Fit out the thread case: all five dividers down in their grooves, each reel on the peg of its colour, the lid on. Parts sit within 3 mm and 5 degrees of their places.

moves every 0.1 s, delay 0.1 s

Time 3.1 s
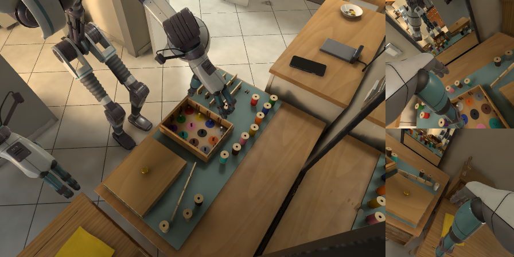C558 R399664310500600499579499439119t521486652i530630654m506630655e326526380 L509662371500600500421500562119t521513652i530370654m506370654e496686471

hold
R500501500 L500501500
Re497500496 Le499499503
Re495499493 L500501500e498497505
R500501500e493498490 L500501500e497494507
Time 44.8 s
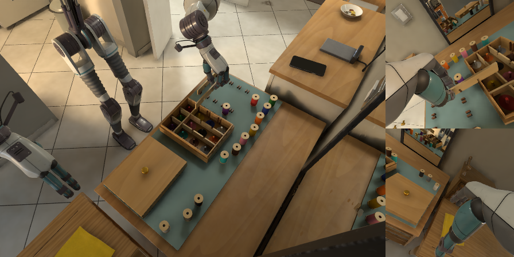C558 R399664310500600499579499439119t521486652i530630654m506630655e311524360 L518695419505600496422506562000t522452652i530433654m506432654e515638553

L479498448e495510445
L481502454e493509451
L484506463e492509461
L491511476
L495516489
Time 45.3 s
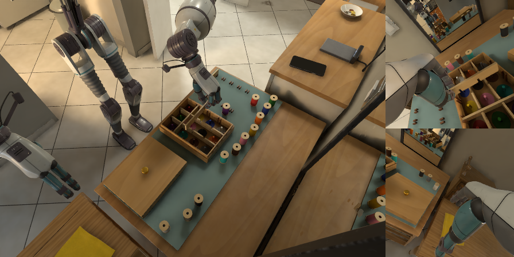C558 R399664310500600499579500439119t521486652i530630654m506630655e311524360 L509696397505600497422506562000t522452652i530433654m506432654e513643527

L499514498
hold
L501501501
hold
hold
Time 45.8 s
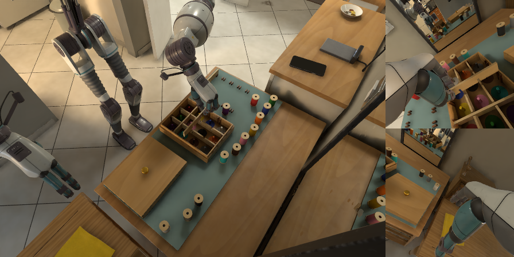C558 R399664310500600499579499439119t521486652i530630654m506630655e311524360 L507701392505600496422507562000t522452652i530433654m506432654e511646525

L500501499501501499500
L501503499502501499500
L501504499
L500506500501500500500
L500507500
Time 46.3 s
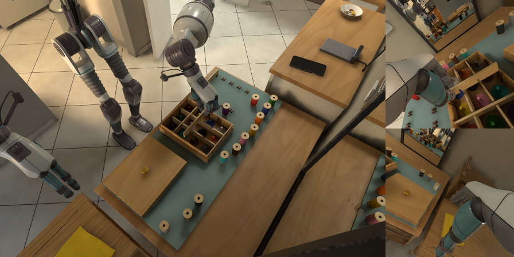C558 R399664310500600499579499439119t521486652i530630654m506630655e311524360 L508702392506600498422506563000t522452652i530433654m506432654e511646524

L500509500
L500512500
L499515500m500509495e498504501
L500517500499500501500e498505502
L501519501e497506503
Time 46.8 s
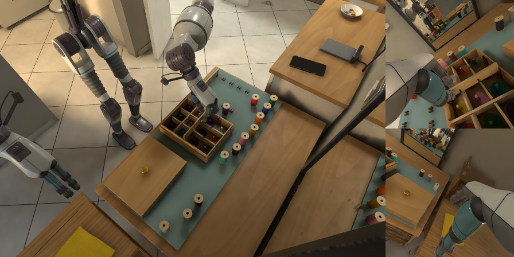C558 R399664310500600499579499439119t521486652i530630654m506630655e311524360 L507707392506600498422506563000t522452652i530433654m506433654e510648524

L500518501
L500514501
hold
L501503501
L501501500
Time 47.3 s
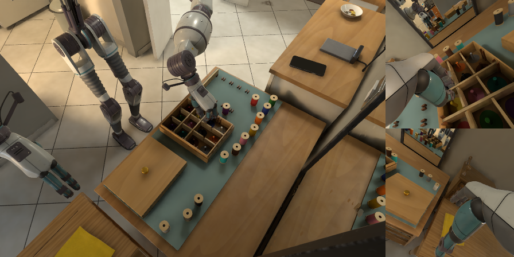C558 R399664310500600499579500439119t521486652i530630654m506630655e311524360 L507714392505600497422506563000t522452652i530433654m506433654e508651524

hold
Lt502484494i499511495m500506497
Lt501495498i500504498m500502499
L500501501t500501500i500499500m500499500
hold
L500500500i500499500m500499500
L500499500t500501500i500499500m500499500
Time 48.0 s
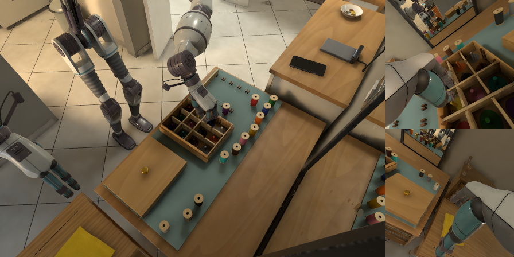C558 R399664310500600499579500439119t521486652i530630654m506630655e311524360 L508715392505600497422506563003t522454653i530431654m506431654e508651524

L500497500t500503500i500497500m500497500
L500491500t500503500i500497500
L500483500i500498500
L500472500i500498500m500498500e507488500
L500467503i500498500m500498500e509485502
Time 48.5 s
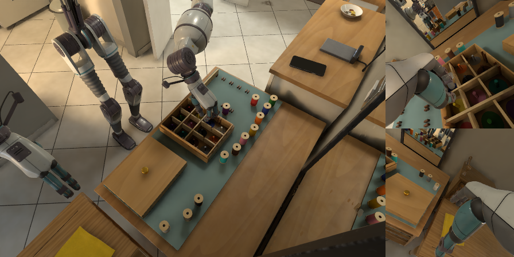C558 R399664310500600499579499439119t521486652i530630654m506630655e311524360 L508710392505600497422506563009t522457653i530428654m506428654e509650525

L504474514e509487513
L506488528e508492528
L510496542e507493542
L512498551e506492552
L513500556i499500500e504490557
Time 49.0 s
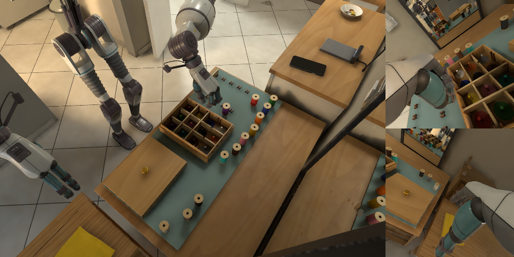C558 R399664310500600499579500439119t521486652i530630654m506630655e311524360 L510701402506600497422506563011t522457653i530426654m506426654e513644534

L512502556500499501500t500501501e502489558
L512500555e500486557
L512500554e498484557
L512501555500500501500e495483557
L513501555e493480556
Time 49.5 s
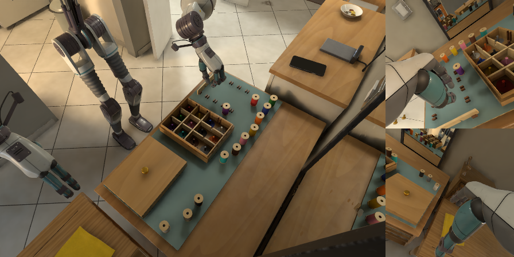C558 R399664310500600499579499439119t521486652i530630654m506630655e311524360 L516701433505600496422507562012t522458653i529426654m506426654e513638563

L512501555e491479555
L511503551e489479550
L508510539e490486537
L506513524e492493522
L502512510e496499509
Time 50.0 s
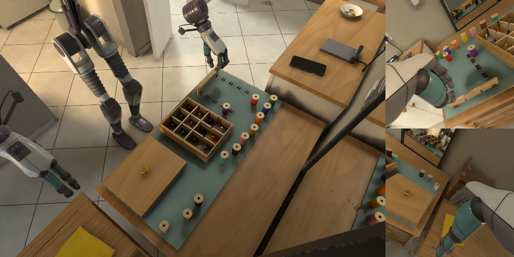C558 R399664310500600499579499439119t521486652i530630654m506630655e311524360 L522704457505600496422506562012t522458653i529426654m506426654e508629589

L502504503500499500500e499499503
hold
hold
L500507500
L500515500
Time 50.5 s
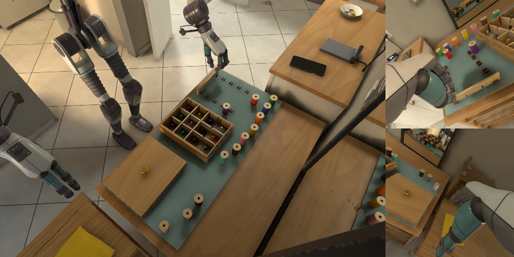C558 R399664310500600499579499439119t521486652i530630654m506630655e311524360 L522706459505600496421506561012t522458653i529426654m506426654e507628591

L499522500
L500522500
L500519500
L500514500
hold
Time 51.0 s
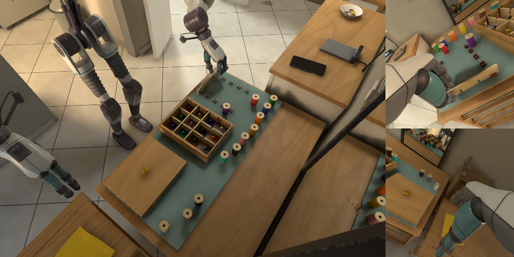C558 R399664310500600499579500439119t521486652i530630654m506630655e311524360 L522716459505600496421506561012t522458653i529426654m506426654e506632590

L500502500
L500501500
hold
hold
hold
Lt500496500i500503500m500503500
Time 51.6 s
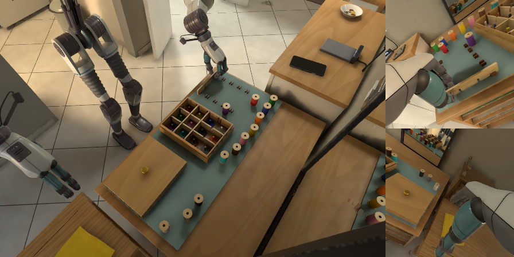C558 R399664310500600499579500439119t521486652i530630654m506630655e311524360 L522717459505600496421506561012t522458653i529426654m506426654e506633590

Lt500494500i500504500m500504500
Li500505500m500504500
Lt500495500i500505500m500505500
Lt500499500i500505500m500505500
Lt500494498i500502499m500501499
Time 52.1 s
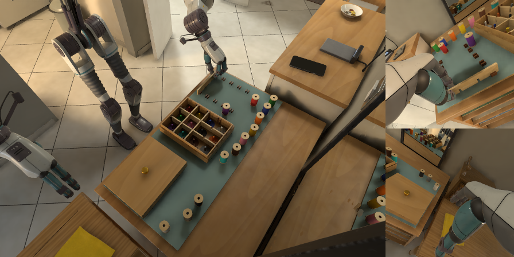C558 R399664310500600499579499439119t521486652i530630654m506630655e311524360 L522717459505600496421506561003t522454654i529431655m506430655e506633590

Lt501485495i500507497m500502498
Lt502476490i500512494m501505496
Lt503476490i500515493m501507496
Lt502476491i499516494m501508497
Lt502477491
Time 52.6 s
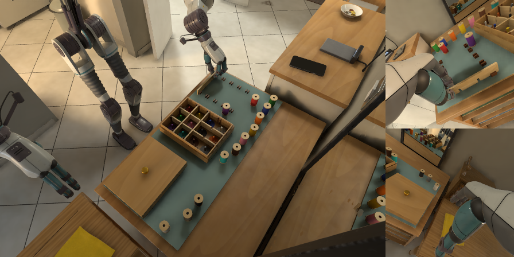C558 R399664310500600499579499439119t521486652i530630654m506630655e311524360 L522717459505600496421506561000t522451653i530432654m506431654e506633590

hold
Lm500508496
hold
L500496500
L500489500
L500477500
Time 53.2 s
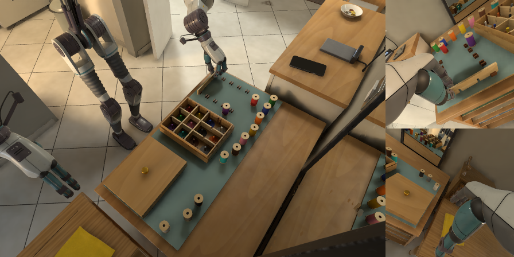C558 R399664310500600499579500439119t521486652i530630654m506630655e311524360 L522716459505600496421506561000t522451653i529432655m506431654e506633590

L500465500e505483505
L500458497e507480503
L500458494
L499469481
L499483465
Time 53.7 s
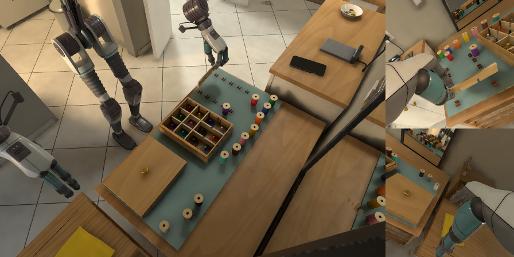C558 R399664310500600499579499439119t521486652i530630654m506630655e311524360 L522702458505600496421507561000t522451653i529432655m506431654e508626591

L497495451
L498499445500501500500e513518447
L498500444e511515445
L497499444e508514444
L496499445e505514444
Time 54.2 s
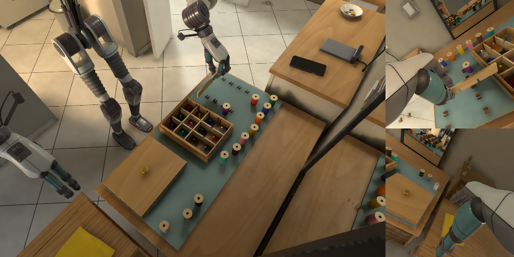C558 R399664310500600499579500439119t521486652i530630654m506630655e311524360 L521695435504600496422506562000t522451653i529432655m506431654e514633569

L497500445e503512444
L497501445500500499500e501511444
L498499444e499508444
L497500444e496507445
L497500445e494505446
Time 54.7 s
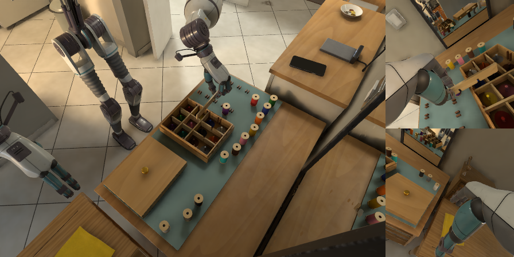C558 R399664310500600499579500439119t521486652i530630654m506630655e311524360 L520695409505600496422506562000t522451653i529432655m506431654e516639540

L497501450
L498506461
L499511475
L500515489
L501514498
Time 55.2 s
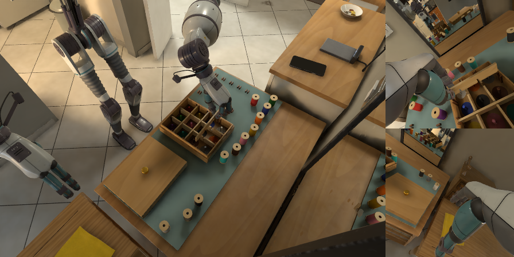C558 R399664310500600499579500439119t521486652i530630654m506630655e311524360 L518697384505600497422506562000t522451653i529432655m506431654e512641518

hold
hold
hold
L499501500
hold
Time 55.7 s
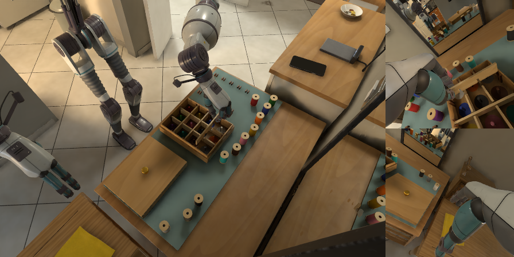C558 R399664310500600499579499439119t521486652i530630654m506630655e311524360 L519701383505600496422507562000t522451653i529432655m506431654e511643518

hold
L500502500499501500500
L500504500498502500500
L500505500
L500505500
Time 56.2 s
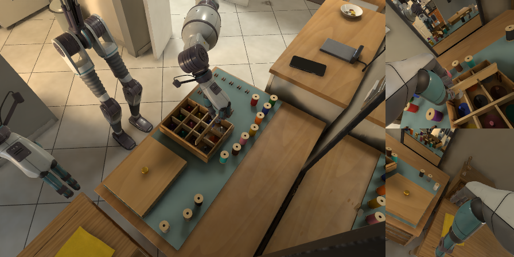C558 R399664310500600499579499439119t521486652i530630654m506630655e311524360 L519702383505600495423507563000t522451653i529432655m506431654e511644519

L501507500
L500510500e499501500
L500512500
L500514500499500500500t503477491i500516493
L500518501499500501500
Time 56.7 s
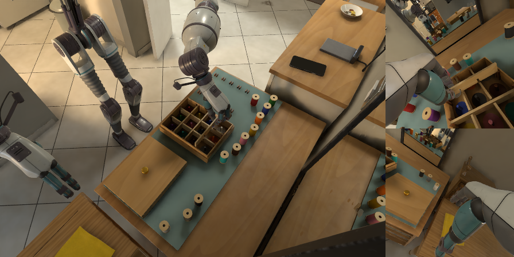C558 R399664310500600499579499439119t521486652i530630654m506630655e311524360 L519706383505600494423508563000t522451653i529432655m506431654e511645519

L500518501499500501500
L501516500
L500514500
hold
L500503500
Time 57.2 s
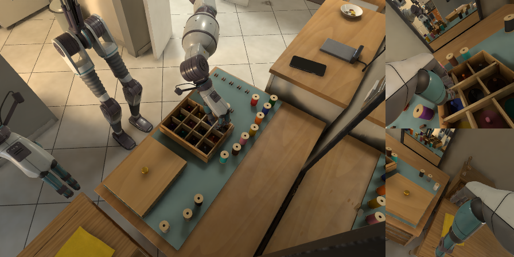C558 R399664310500600499579499439119t521486652i530630654m506630655e311524360 L519714383504600493423507563000t522451653i530432654m506431654e508649519

hold
hold
Lt503479492m501507497
Lt502481493i500514494m500506497
Re495505499 Lt502483494i500513495m500505498
Lt502484494i500512495
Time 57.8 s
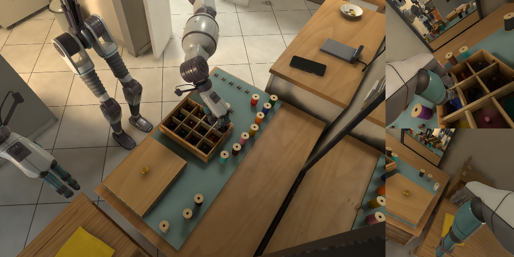C558 R399664310500600499579499439119t521486652i530630654m506630655e311524360 L519715383504600493423508563000t522451653i530432654m506431654e508649520

Re491506499 Lt502485495i499511495
Lt501486495m501504498
Re489508499 Li499511496
hold
Re488509499 Lt501487495i500510496
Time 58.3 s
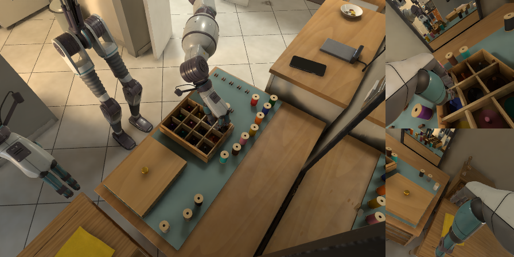C558 R399664310500600499579500439119t521486652i530630654m506630655e307527359 L519715383504600493423508563000t522452653i530432654m506431654e508649519

R501499500 L500500500t501487496
Re487512498
hold
Re483513499
Re484514499
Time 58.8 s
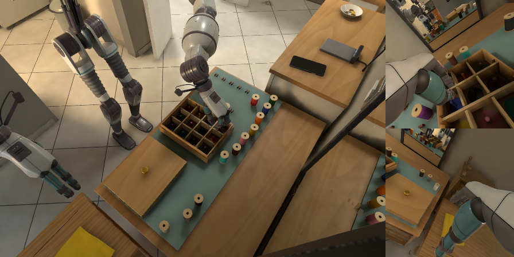C558 R399664310500600499579500439119t521486652i530630654m506630655e302531358 L519715383504600493423508563000t522452653i530432654m506431654e508649520

Re482516499
R500500499e484516499
Re482518499
Re482520499
Re482521499
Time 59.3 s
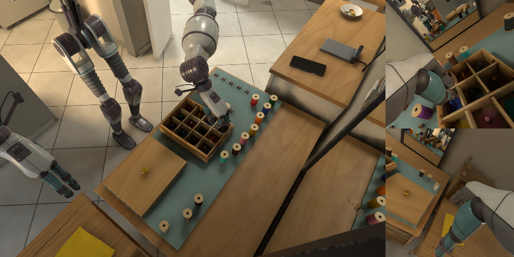C558 R399664310500600500579500439119t521486652i530630654m506630655e294539358 L519715383504600493423508563000t522452653i530431654m506431654e508650520

Re482523499
Re481524500
Re482526500
Re483526500 Le502497500
Re485526500
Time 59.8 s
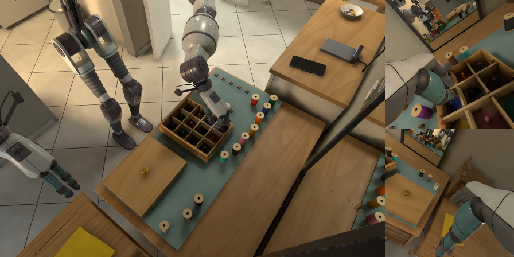C558 R399664310500600500579500439119t521486652i530630654m506630655e285551357 L519715383504600493423508563000t522452653i530431654m506431654e508650520

Re484526501
Re485528501
Re488525501
R501500500e490523501
Re491521501
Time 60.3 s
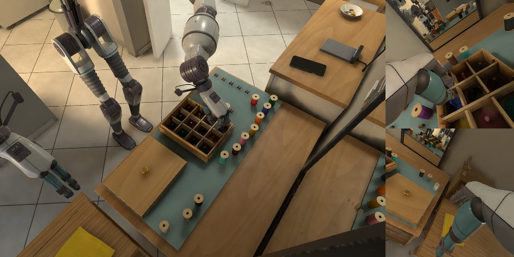C558 R399664310500600500579500439119t521486652i530630654m506630655e277564358 L519715383504600493423508563000t522452653i530431654m506431654e509649519

Re492520501
R500498499499500500500e492518502
Re495517501
Re496514501
Re497512501
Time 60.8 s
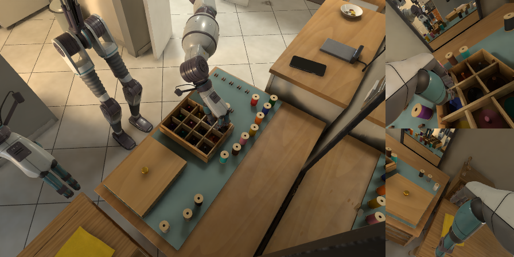C558 R399664310500600499579499439119t521486652i530630654m506630655e274574358 L519715383504600493423508563000t522452653i530432654m506431654e508649519

R503500500t500502501i500498501m500497500 Lt501492498i499506498m500502499
R510501500t500506501i500494501m500494500 L500502500t500499500i500501500m500501500
R521499499500499500500t500509501i500491501m500491500 Lt500501500i500499500m500499500
R534501498t500510501i500490500m500490500 L500501500
R544501497500498500500t500510500i500490500m500489500e529576485 L500500500t500500499i500499500m500499500
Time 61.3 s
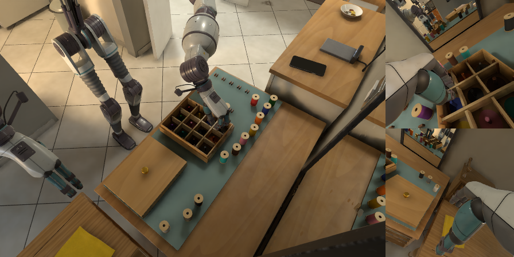C558 R403664310500600499579499439111t522492653i530623655m506624654e274584357 L519715383504600493423508563002t522453654i530431655m506431654e509649519

R551501497500497500500t500510500i500490500m500489500 Lt500501500i500499500m500499500
R556498497499496500500t500511500i500490500m500489500 L501497500t500505500i500496500m500496500
R557501498499495501500t500511500i500490500m500489500 L500493501
R559500498499495500500t500511500i500490500m500489500 L500484500t500504500i500498500m500498500
R559500498499495500500t500510500i500489500m500489500 L501471500t500504500i500501500
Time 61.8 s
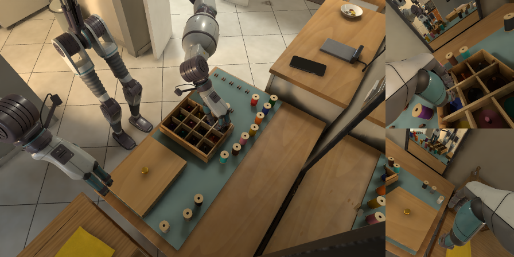C558 R428664309500600500583500444077t522509653i530606655m506607654e295620350 L519714383504600493423508563008t522455653i530427654m506427654e509648520

R559501497499495500500t500510500i500489500m500489500 L502460501t500501500i500501500e510482502
R557507497499495500500t500509500i500489500m500489500e562531497 L509454508i499500500e514477509
R554517497499495500500t500508500i500495500m500495500e557528501 L518456517501501501500t499500500e515475518
R550529498499495500500t500502500i500496500m500496500 L527460526501502501500m500499500e515475527
R548533498499496499500t500503500 L532461530502503501500i500499500e515474531
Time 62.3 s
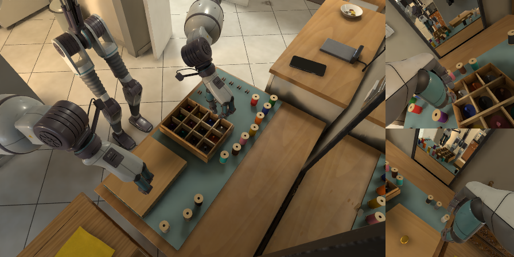C558 R457667307499600500587501452047t522523653i530591655m506591655e327638347 L522695386504600493423508564012t522458653i530427654m506426654e514640523

R545537498499496499500t500501500i500497500 L536470534502504502500e513476535
R544540498499496500500t500501500i500500499 L538483537503505503500e510480537
R544538497499497500500t500501500i500501500 L542491539503506503500e507482538
R545537497499497499500i500501500 L543496539503506502500e505484537
R544540497499497499500t500501500 L543500540502505502500e503487535
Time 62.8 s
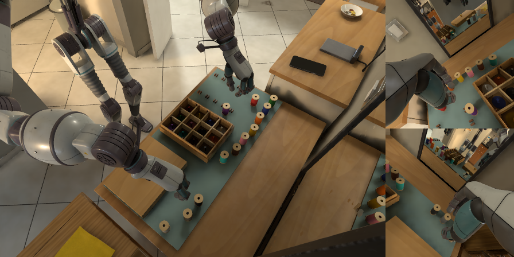C558 R481684306499600501591501458043t522525653i530589654m506589654e350647351 L540682404502600497428503570012t521458653i530426654m506425654e520628541

R543539497 L541500539502504502500e502488532
R536533498499499499500 L533499531501503501500
R525526498 L522499521
R512517498 L510501510
R503507498 L503499503
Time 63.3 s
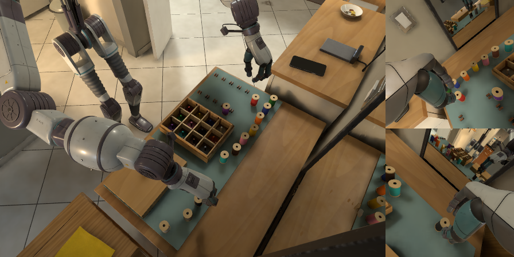C558 R501701306499600501592501462042t522526653i530589655m506589654e371651357 L558682421499600499433500574013t521458653i530426654m506425654e520623555

hold
L499500500501500500500
hold
hold
R499510499500500501500
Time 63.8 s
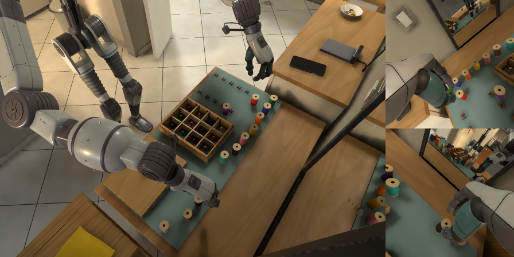C558 R502703305500600500592500461042t522526653i530589655m506589654e372651358 L559682422499600500433500574013t521458653i530426654m506425654e520623555

R498518499501500501500
R498520499501500501500
R499513499
hold
hold
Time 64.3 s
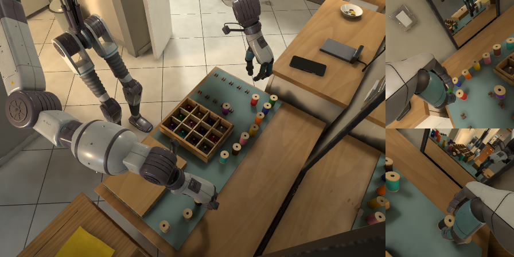C558 R501709305499600501592502461042t522526653i530589655m506589654e373653359 L559682422499600500433499574013t521458653i530426654m506425654e520623555

hold
R499501500
hold
hold
hold
